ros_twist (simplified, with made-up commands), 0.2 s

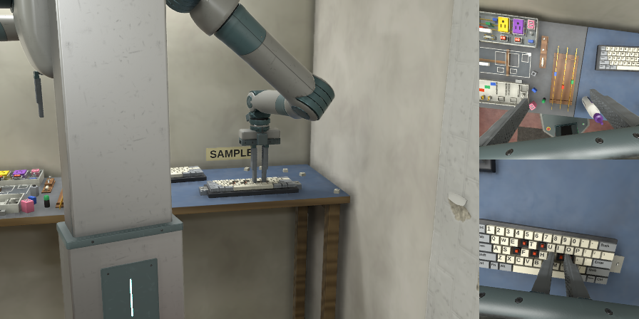R 339 -589 842, 0 0 -100, -26 -97 0, 20. L 567 -16 1074, 0 0 -100, 0 -100 0, 128. Base. Camera -1197 267 1334, 87 -44 -24, -45 -89 0

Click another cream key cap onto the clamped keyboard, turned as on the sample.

right_twist: {linear: {x: 0.002, y: -0.002, z: 0.048}, angular: {x: 0.00, y: 0.00, z: 0.00}}
right_gripper: {position: 0.021}
left_twist: {linear: {x: 0.000, y: 0.000, z: 0.000}, angular: {x: 0.00, y: 0.00, z: 0.00}}
left_gripper: {position: 0.128}
cmd_vel: {linear: {x: 0.000, y: 0.000}, angular: {z: 0.00}}
